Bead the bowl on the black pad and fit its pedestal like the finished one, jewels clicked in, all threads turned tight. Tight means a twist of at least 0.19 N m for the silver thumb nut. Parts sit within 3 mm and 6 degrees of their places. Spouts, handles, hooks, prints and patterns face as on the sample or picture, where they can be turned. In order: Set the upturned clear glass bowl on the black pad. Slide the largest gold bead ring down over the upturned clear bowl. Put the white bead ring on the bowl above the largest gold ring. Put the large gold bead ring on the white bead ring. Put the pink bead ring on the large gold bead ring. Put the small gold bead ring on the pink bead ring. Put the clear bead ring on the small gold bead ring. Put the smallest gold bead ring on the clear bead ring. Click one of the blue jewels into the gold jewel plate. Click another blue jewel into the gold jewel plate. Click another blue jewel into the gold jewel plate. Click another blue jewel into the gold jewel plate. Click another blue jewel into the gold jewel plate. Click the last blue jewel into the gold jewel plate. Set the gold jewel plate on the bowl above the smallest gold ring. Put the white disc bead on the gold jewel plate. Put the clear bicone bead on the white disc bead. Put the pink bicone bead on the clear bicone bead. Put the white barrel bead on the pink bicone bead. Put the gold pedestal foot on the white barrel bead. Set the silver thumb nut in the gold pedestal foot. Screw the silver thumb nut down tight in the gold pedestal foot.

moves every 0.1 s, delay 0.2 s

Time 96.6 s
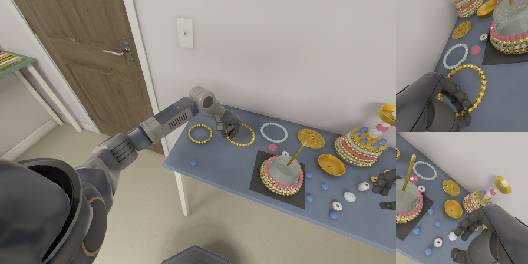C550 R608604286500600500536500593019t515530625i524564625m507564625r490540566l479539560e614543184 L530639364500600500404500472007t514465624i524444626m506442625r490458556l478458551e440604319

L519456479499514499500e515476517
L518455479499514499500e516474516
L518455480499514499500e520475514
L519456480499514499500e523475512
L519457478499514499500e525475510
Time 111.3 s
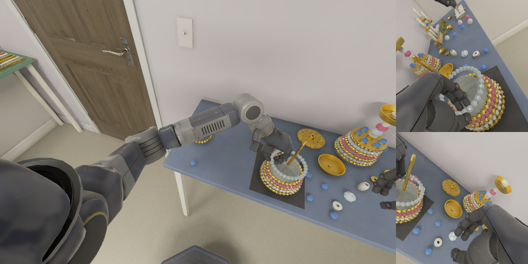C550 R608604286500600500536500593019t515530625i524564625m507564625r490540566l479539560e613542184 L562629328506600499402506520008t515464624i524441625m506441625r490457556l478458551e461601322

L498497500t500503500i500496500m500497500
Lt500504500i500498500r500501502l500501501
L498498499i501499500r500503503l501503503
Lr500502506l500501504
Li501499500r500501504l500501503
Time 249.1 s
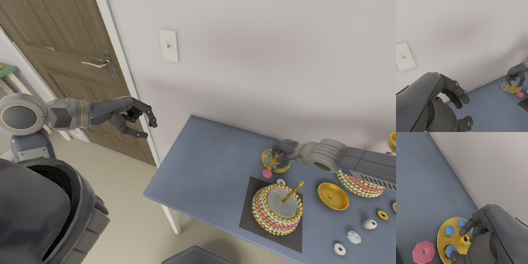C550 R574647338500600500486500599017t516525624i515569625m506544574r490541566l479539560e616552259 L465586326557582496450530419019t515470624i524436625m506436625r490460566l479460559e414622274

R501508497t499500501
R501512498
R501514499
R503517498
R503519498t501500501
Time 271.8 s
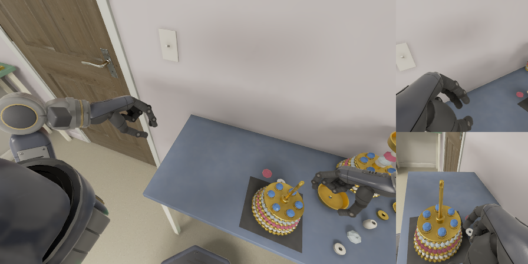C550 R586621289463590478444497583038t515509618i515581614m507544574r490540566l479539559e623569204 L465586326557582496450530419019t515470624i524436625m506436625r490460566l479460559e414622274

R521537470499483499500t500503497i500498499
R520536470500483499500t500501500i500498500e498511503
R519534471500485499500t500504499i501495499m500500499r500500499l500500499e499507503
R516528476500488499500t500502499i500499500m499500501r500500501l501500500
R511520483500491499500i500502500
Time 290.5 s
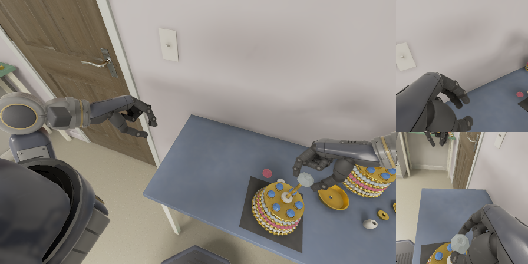C550 R562597294468591475438500578017t514525624i515568625m507545563r490543556l478542551e625550217 L465586326557582496450530419019t515470624i524436625m506436625r490460566l479460559e414622274

R500523499e501509502
R499528499e501509502
R500531499501500499500
R500530499
R500527499
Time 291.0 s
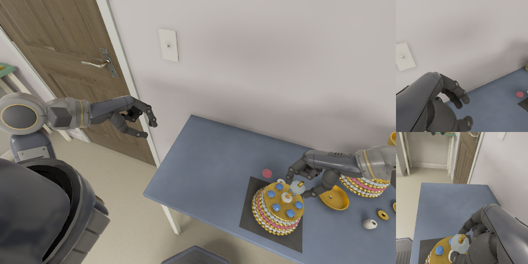C550 R562607294468591474438500578017t514525624i515568625m507545563r490543556l478542551e626554217 L465586326557582496450530419019t515470624i524436625m506436625r490460566l479460559e414622274

R500521499t503518495
R499515499t503513497i502487497
R499507499t501505499i501496499
Rt499499500i500501500
Rt499498500i500502500
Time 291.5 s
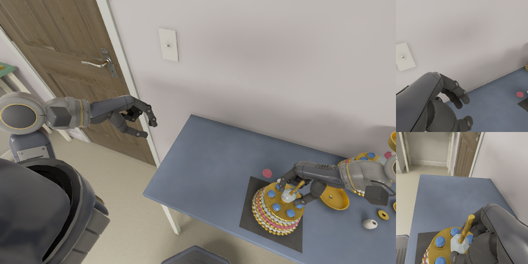C550 R562621294468592475438500578017t515524624i515568625m507545563r490543556l478542551e626562218 L465586326557582496450530419019t515470624i524436625m506436625r490460566l479460559e414621274

Rt499497500i500503500
R500500499t500496500i500504500
Rt500494500i500506500m500499505r500498504l500498504
Rm500498507r500499504l500499503
Rm500499509r500498507l501498506
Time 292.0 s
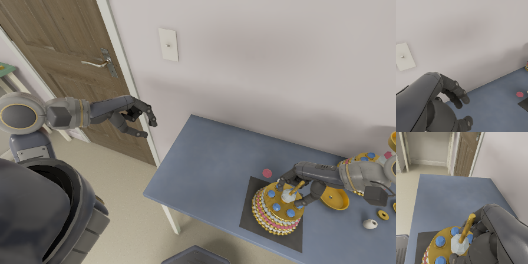C550 R562621294469592475438500578024t515520624i515573625m507545563r490543556l478542551e626563218 L465586326557582496450530419019t515470624i524436625m506436625r490460566l479460559e414621274

Rl500500503
Rm499501504r500500503l500500503
Rr500500502l500500502
Rr500500502
Rm500500501
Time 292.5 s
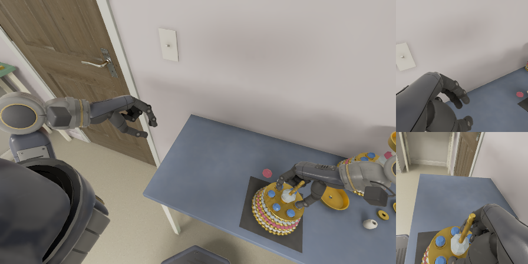C550 R562621294469592475438500578029t515516624i515577625m506544573r490541563l478540557e626563218 L465586326557582496450530419019t515470624i524436625m506436625r490460566l479460559e414621274

Rr500500502l501500501
R501498500
R506491505e500494505
R512483510l500499501e501490505
R518478514e501490507
R520477517
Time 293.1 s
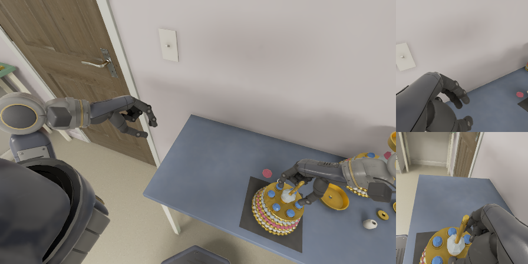C550 R564619296469592475438500578029t515516624i516577625m506544574r490541566l479540559e626562218 L465586326557582496450530419019t515470624i524436625m506436625r490460566l479460559e414622274

R517487523500503500500
R512502528500507500500
R502521527500509500500e499507519
R493535524500510500500e498512519
R490540523500511500500e497517519
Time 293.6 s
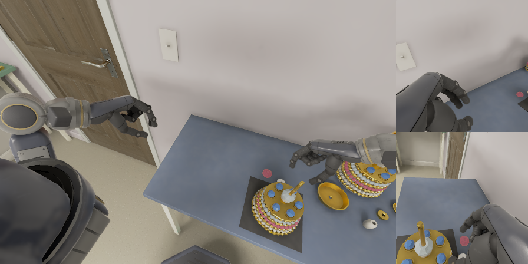C550 R573614309467592477443500582029t515516624i516577625m506544574r490541566l479539560e626560225 L465586326557582496450530419019t515470624i524436625m506436625r490460566l479460559e414622274

R489540523500511500500e496517520
R489540522501511500500e495518519
R490537521501511500500e494516519
R492530517500509499500
R494521511500506499500
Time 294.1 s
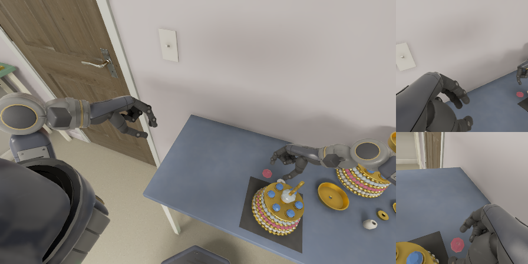C550 R568634321463591483459500591029t515516624i515577625m506544574r490541566l479539560e624568236 L465586326557582496450530419019t515470624i524436625m506436625r490460566l479460559e414622274

R497510505501503500500
R499502501
hold
hold
hold
hold
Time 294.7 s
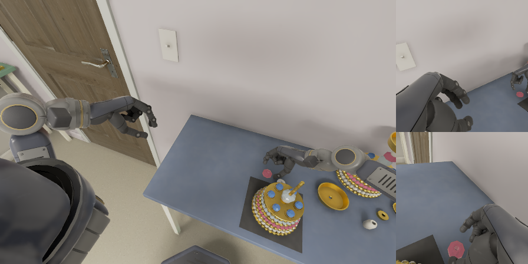C550 R565644327461591487468500595029t515516624i516577625m506544574r490541566l479539560e622573241 L465586326557582496450530419019t515470624i524436625m506436625r490460566l479460559e414622274

R500508498
R500517498
R500520498
R500517498
R499510499
hold
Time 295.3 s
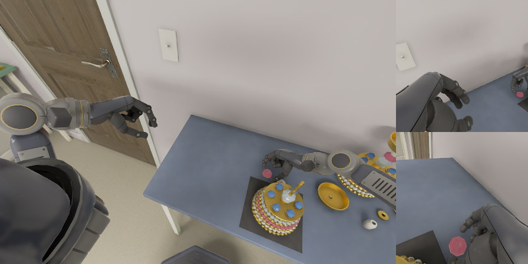C550 R565650327461591487468500595029t515516624i516577625m506544574r490541566l479539560e621578241 L465586326557582496450530419019t515470624i524436625m506436625r490460566l479460559e414622274

R500499499
Rt500505500i499496500
Ri499495500
Rt501505500i500495500
Rt500504500i500494500
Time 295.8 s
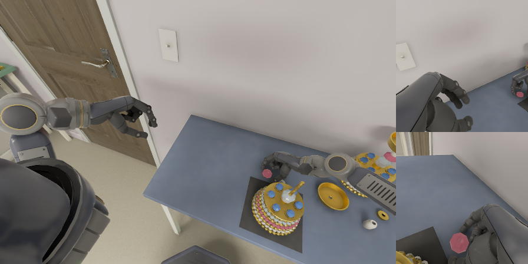C550 R565653327461591487468500595026t515518624i515575626m506544574r490541566l479539560e621580241 L465586326557582496450530419019t515470624i524436625m506436625r490460566l479460559e414622274

Rt500504500i500494500
Rt500504500i500494500
Rt500501500i500498500
Rt501507498i501493498m500500499r500500499l500500499
Rt501514497i502486496m500500497r500500497l501500497
Rt501518496i502483495
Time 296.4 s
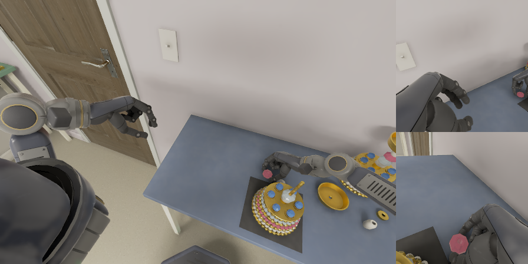C550 R565653327461591487468500595019t515523625i515569626m506544574r490541566l479539560e621579241 L465586326557582496450530419019t515470624i524436625m506436625r490460566l479460559e414622274

R500499499t501517496m500500497r500500497l501501497
R500494499t501518495i502483495m500500497r500500497l501500497e502492501
R500488499m500500497r500500497l500500498
R499483499m500500497r500500497l500500498
R499479499
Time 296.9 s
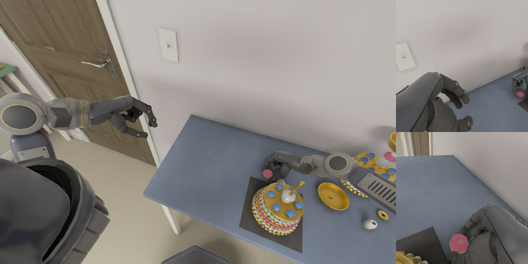C550 R566652327461591487468500595017t515524624i515568625m506544570r490540562l479539556e621578241 L465586326557582496450530419019t515470624i524436625m506436625r490460566l479460559e414622274

R500480499m500500497r500500497l500501498
R500484499
R500491500t501517496m500500497r500501498l500501498
hold
R499499499
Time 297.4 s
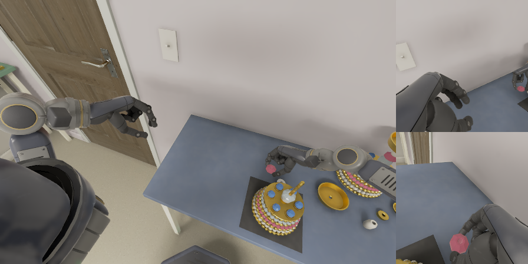C550 R566642327461591487468500595017t515524624i515568625m506544566r490540558l479540553e623572241 L465586326557582496450530419019t515470624i524436625m506436625r490460566l479460559e414622274

Rm500501498r499501499l500501499
R500497498
R500487495500496500500
R499475491500492500500r500501499e502489498
R498464487500488500500e503482497
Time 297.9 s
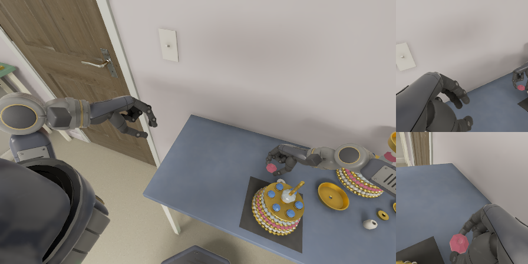C550 R565640326461591487467500595017t515524624i515568625m506545562r490542557l478541551e623571240 L465586326557582496450530419019t515470624i524436625m506436625r490460566l479460559e414622274

R498457484500486500500
R498454483500485500500
R498454483500484500500e501481500
R497454483500483500500
R497455482499484500500
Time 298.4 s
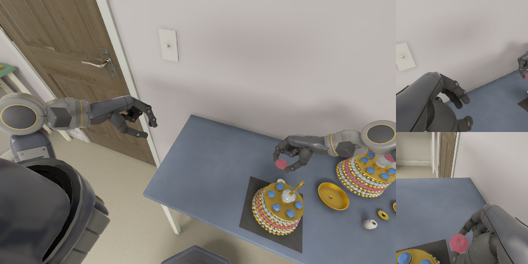C550 R565619319466592478445500584017t515524624i515568625m506545562r490543556l478541551e624563237 L465586326557582496450530419019t515470624i524436625m506436625r490460566l479460559e414622274

R497459478499484501500e500485498
R496464473500484501500e500486496
R496473466500485500500e501490490
R496482463499487500500e502495486
R496494471499491501500e502500488
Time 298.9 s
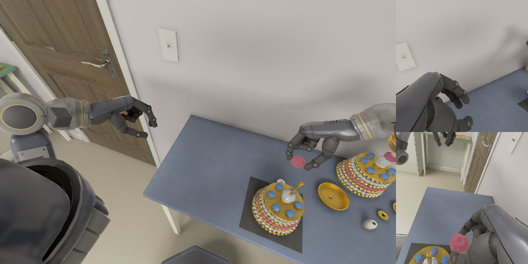C550 R563596306475592469422500563017t515524624i515568625m506545562r490543556l478541551e625553236 L465586326557582496450530419019t515470624i524436625m506436625r490460566l479460559e414622274

R497505482500494500500
R499506492
hold
R500500499499500500500
hold
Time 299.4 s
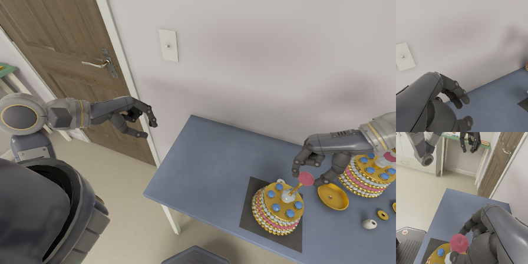C550 R562595295479592466415500552017t515524624i515568625m506545562r490543556l478541551e625553230 L465586326557582496450530419019t515470624i524436625m506436625r490460566l479460559e414622274

R499500499
R500503499
R500507498500500501500
R500509498
R500511498
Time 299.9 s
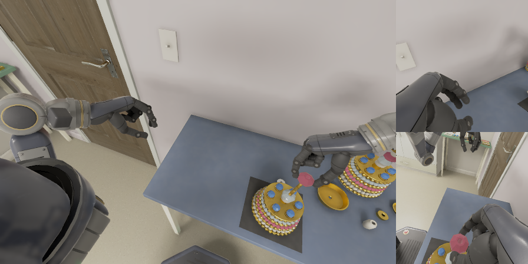C550 R562596295479591465415500552017t515524624i515568625m506545562r490543556l478541551e625553230 L465586326557582496450530419019t515470624i524436625m506436625r490460566l479460559e414622274

R500518499
R500525499e500509501
R499529499
R500528499
R500523499
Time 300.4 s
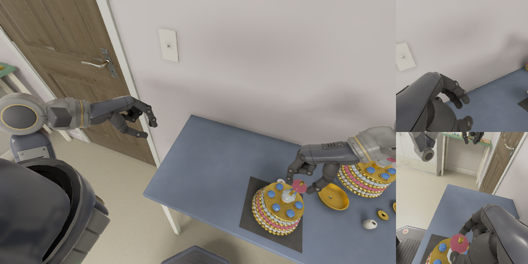C550 R562607294478591465415500552017t515524624i515568625m506545562r490543556l478541551e626558230 L465586326557582496450530419019t515470624i524436625m506436625r490460566l479460559e414622274

R500516499t500513497i502487497
R499507499t500504499i501495499
R499501499t500499500i500501500
Rt500498500i500502500
Rt500497500i500503500
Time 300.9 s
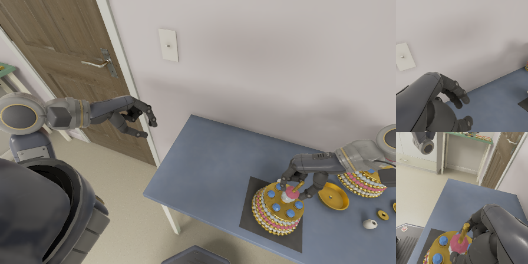C550 R562616294478591465415500552018t514523624i515568625m506545562r490543556l478541551e625564230 L465586326557582496450530419019t515470624i524436625m506436625r490460566l479460559e414622274

Rt500496500i500504500
Rt500494500i500506500m500499505r500500503l500500503
Rt500496500m500499506r500499504l500499503
Rm500500506r500498507l501498506
R500500499m500500506l500499504
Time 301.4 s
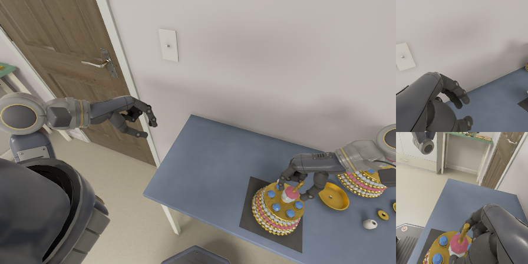C550 R562616294478591465415500552027t514518624i515575625m506544565r490542558l478541552e626564230 L465586326557582496450530419019t515470624i524436625m506436625r490460566l479460559e414622274

Rt501500500m500500506r500501503l500500503
Rr500500502l500500502
Rr500500502
Rm500500501r500499502
Rl501500501
R500498500
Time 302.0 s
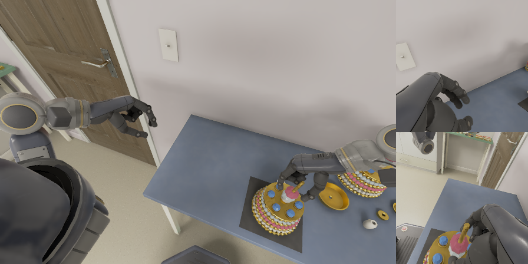C550 R562616294478591465415500552029t515517624i515577625m506544574r490541565l478540558e626564230 L465586326557582496450530419019t515470624i524436625m506436625r490460566l479460559e414622274

R504491506e500492505
R509482514l500499501
R512477520
R515476522500501500500t500504500i500496500
R523482517500504500500i501496500
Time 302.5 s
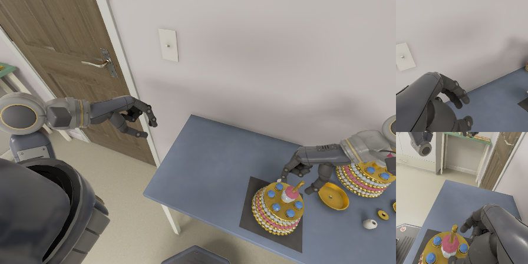C550 R565611299478591465415500552029t515517624i515577625m506544574r490540566l479539559e625562233 L465586326557582496450530419019t515470624i524436625m506436625r490460566l479460559e414622274

R532491509500508499500t500509499i501491499m500500498r500500498l500501498e501494494
R538506497500512500500t500501500i500498500m500500501r500500501l500501500e504500478
R541519486500515500500t500507499i500493499m500500499r500500499l500500499e504508466
R542524482500516500500t500498501i500502501m500500501r500500501l500500501e503511462
R541524482501516499500i500502500e500512464 Le500500500
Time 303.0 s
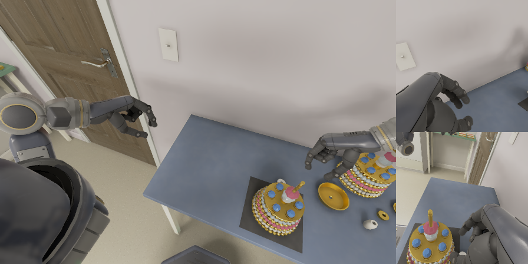C550 R581607304473591468423500564019t515523624i515570625m506543574r490540565l478539559e626559231 L465586326557582496450530419019t515470624i524436625m506436625r490460566l479460559e414622274

R540524482500516499500e498513466
R540524482500516500500e496512469
R540525482500515500500e495513472
R540524482500515499500e495511477
R540524482500516499500e494511478
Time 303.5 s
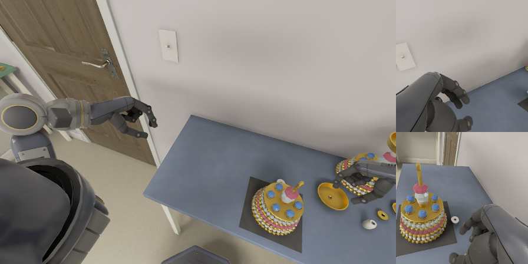C550 R604621295465591479447499585021t515522625i515572625m506544574r490540566l478539560e625567211 L465587326557582496450530419019t515470624i524436625m506436625r490460566l479460559e414622274

R540523482500516500500e494511482
R539523482500515500500e494513486
R537521484500515499500e494512488
R529517487500512499500e496508492
R520512490500508499500
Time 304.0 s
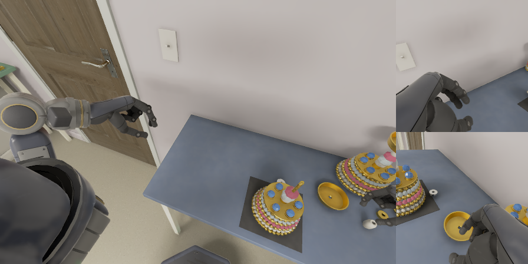C550 R626635285460591490475500597021t515521625i515572625m506544574r490540566l478539560e622573200 L465586326557582496450530419019t515470624i524436625m506436625r490460566l479460559e414622274

R510506494500504499500
hold
hold
R499499500500500500500
hold
R499501500
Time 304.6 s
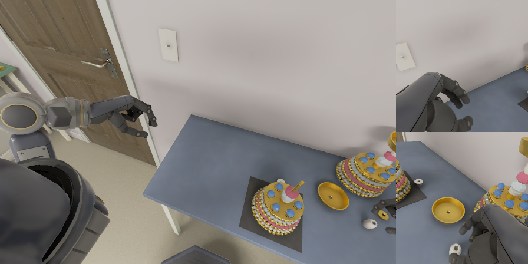C550 R634639282460591494485500599021t515521625i515572625m506544574r490540566l478539560e620576197 L465586326557582496450530419019t515470624i524436625m506436625r490460566l479460559e414622274

R499507499
R499514499
R499517500
R498517500
R499516499e499506504
R499514499
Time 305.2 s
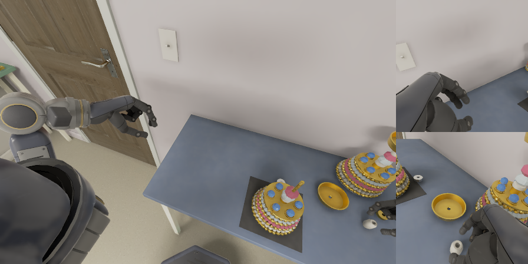C550 R634645282460591494485500599021t515521625i515572625m506544574r490540566l478539560e620579199 L465586326557582496450530419019t515470624i524436625m506436625r490460566l479460559e414622274

R499508500
hold
hold
R500499499t500506499i500497500
Ri500496500
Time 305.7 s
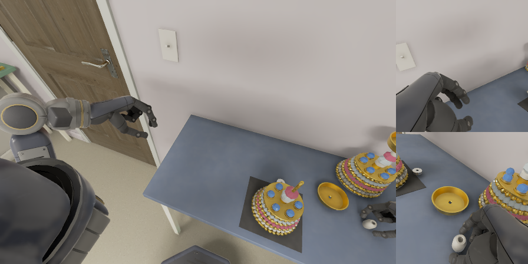C550 R634651282460591494485500599021t515521625i515572625m506544574r490540566l478539560e619582200 L465586326557582496450530419019t515470624i524436625m506436625r490460566l479460559e414622274

Rt500506500
Ri500496500
Rt500503500i500496500
Rt500504500
Rt500504500i500496500
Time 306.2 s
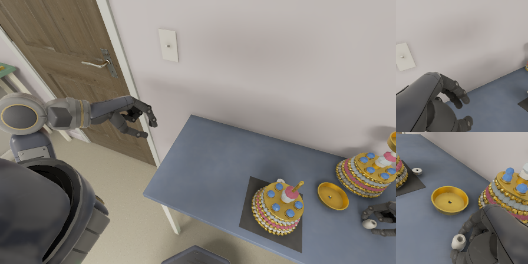C550 R634651282460591494485500599013t515528625i516567625m506544574r490540566l478539560e619582200 L465586326557582496450530419019t515470624i524436625m506436625r490460566l479460559e414622274

Rt500503499i500497499
Rt500509497i501490497m500500498r500500498l501500498
Rt501515495i502485495m500500497r500500497
R499499499t501516495i502485495m500500497l501500497
R499494499t501516495i502484495m500500497r500500497
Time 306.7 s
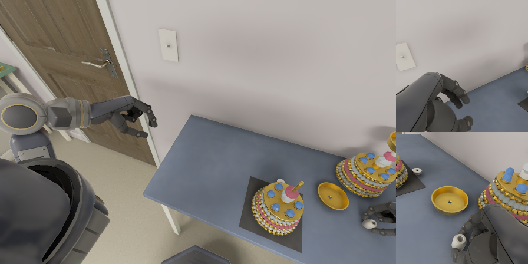C550 R634651282460591494485500599009t515530624i515565625m506544573r490540565l479539559e619582200 L465586326557582496450530419019t515470624i524436625m506436625r490460566l479460559e414622274

R499488499m500500497r500500497l501500498
R499482499m500500497r500500497l501500498
R499479500m500500497r500500497l500500498
R499480500e503488498
R499484499m500500497r500501497l500500498
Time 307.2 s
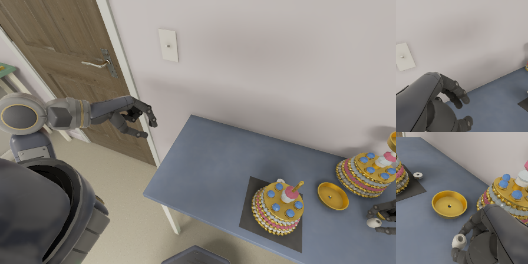C550 R634647282460591494485500599008t515531624i515564625m507544569r490540561l479539555e619580199 L465586326557582496450530419019t515470624i524436625m506436625r490460566l479460559e414622274

R499490499
Rm500500497l500501498
hold
Rm500501498r499501499l500501499
R498498500
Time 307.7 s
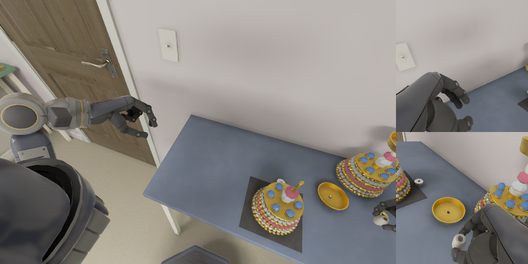C550 R634640282460591494485500599008t515531624i515564625m507544564r490541557l479540552e620576197 L465586326557582496450530419019t515470624i524436625m506436625r490460566l479460559e414622274

R490489501500496500500
R480479503500492500500r500501499l500501499
R471471505500489500500e504484502
R465466506500486500500e504480502
R462464506500485500500e504481504
R460465507500485500500e504484507
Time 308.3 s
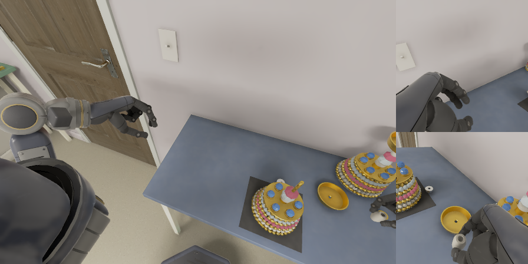C550 R626632283461591490475500597009t515531624i515564625m507545563r490542556l478542551e621572197 L465586326557582496450530419019t515470624i524436625m506436625r490460566l479460559e414622274

R458468507500485500500e505484512
R457470507500485501500e505484514
R455472507500486501500e505486517
R454474507500486500500e504487519
R454475508500486501500e505489523
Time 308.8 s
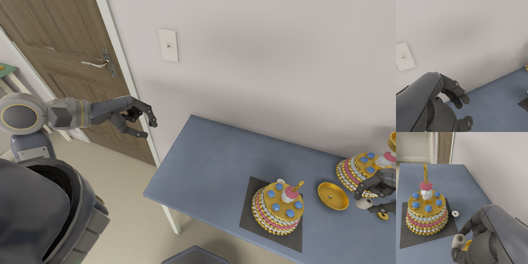C550 R604613287466591479448500585009t515531624i515564625m507545563r490542556l478542551e623562202 L465586326557582496450530419019t515470624i524436625m506436625r490460566l479460559e414622274

R454475508500485501500e504489527 Le500500500
R454475507500485500500e503488530
R454476507500485500500e501487535
R457477507500486501500e500489534
R463481506500487501500e498492534
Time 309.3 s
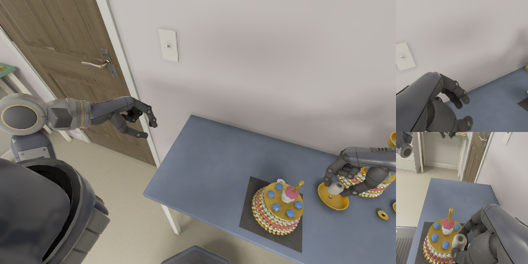C550 R579599292473591470426501567009t515531624i515564625m507545563r490542556l478542551e626554216 L465586326557582496450530419019t515470624i524436625m506436625r490460566l479460559e414622274

R475493503500492500500
R487503502
R495505500
R499502499501500501500
hold
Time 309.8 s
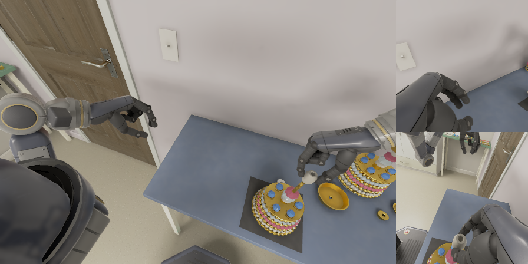C550 R563593294479591465415501552009t515531624i515564625m507545563r490542556l478542551e625551230 L465586326557582496450530419019t515470624i524436625m506436625r490460566l479460559e414622274

hold
R501502499
R502505499
R502507499
R500508499
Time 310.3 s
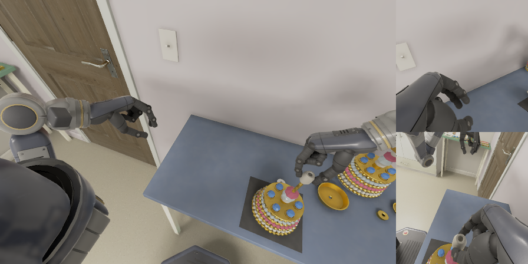C550 R562594295479591466415500552009t515531624i515564625m507545563r490542556l478542551e625552230 L465586326557582496450530419019t515470624i524436625m506436625r490460566l479460559e414622274

R500512499
R500516499e500504501
R500519499
R500521499
R500518499
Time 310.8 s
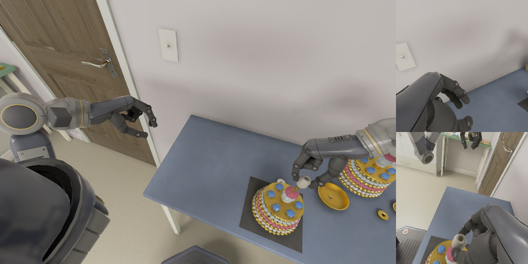C550 R563600295479591465415500552009t515531624i515564625m507545563r490542556l478542551e626555230 L465586326557582496450530419019t515470624i524436625m506436625r490460566l479460559e414622274

R500512499t500512497i502488497
R500506499t500504499i501496499
Rt500499500i500501500
Rt500498500i500502500
Rt500497500i500503500
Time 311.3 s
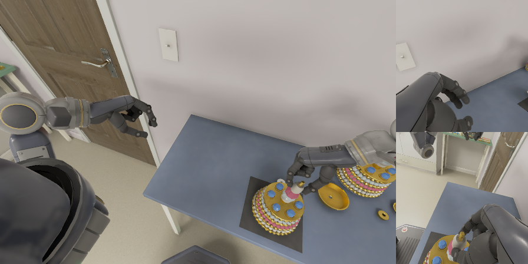C550 R563608295479591465415500552009t515530624i515565625m507545563r490542556l478542551e626559230 L465586326557582496450530419019t515470624i524436625m506436625r490460566l479460559e414621274

Rt500496500i500504500
Rt500493500i500506500m500499505r500500503l500498504
Rt500494500i500504500m500499506r500499504l500499503
Rm500500507r500498507l501498506
Rt500498500m500500506r500500504
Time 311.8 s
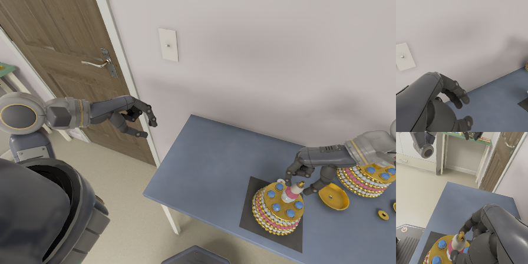C550 R563608295479591466415500552017t515525624i515571625m507544564r490542556l478541552e626559230 L465586326557582496450530419019t515470624i524436625m506436625r490460566l479460559e414621274

Rm500500505r500500504l500500503
Rr500500502l500500502
Rr500500502
Rr500500502
Rm500500501l501500501
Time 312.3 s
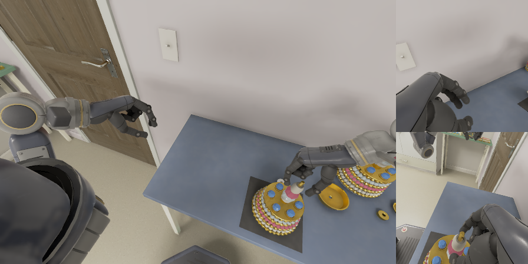C550 R563608295479591466415500552022t515521624i515573625m507544573r490541564l478539559e626559230 L465586326557582496450530419019t515470624i524436625m506436625r490460566l479460559e414621274

R500498500r500499501
R504491506
R508484513e498489512
R511479518
R512475521
R512471521
